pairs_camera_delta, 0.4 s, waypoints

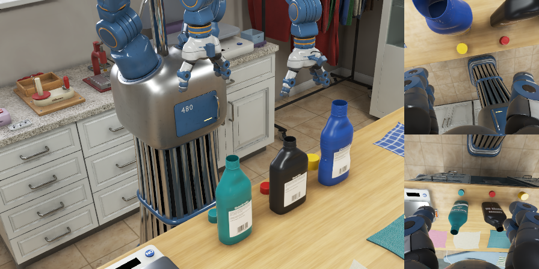R 3 -152 1238, 6 87 49, 80 -34 49, 104, tips 0 -65 117, 15 62 118, -15 62 118. L 301 -146 1383, 7 91 41, -86 26 -43, 115, tips 0 72 116, 15 -71 117, -15 -71 117. Camera 1765, -7 -87 -49

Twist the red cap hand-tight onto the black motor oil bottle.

R: position x=+65 y=+65 z=+50 rotation rx=-0.1 ry=+0.0 rz=-0.1 grip=-34 thumb thumb_x=+0 thumb_y=+18 thumb_z=-1 index index_x=+0 index_y=-18 index_z=-1 middle middle_x=+0 middle_y=-18 middle_z=-1 | L: position x=+4 y=+53 z=+43 rotation rx=-14.8 ry=+17.1 rz=+4.4
